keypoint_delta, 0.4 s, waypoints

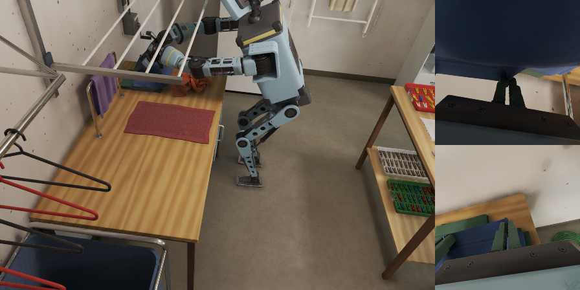R -410 1126 1992, -72 69 8, 12 2 99, 5. L -429 1135 1846, -74 67 7, -11 -2 -99, 9. Base. Camera 1994, 4 69 73, 100 -6 0

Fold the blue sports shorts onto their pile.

R491500503479473513478473504 L490503496480472504479472496 B500500500
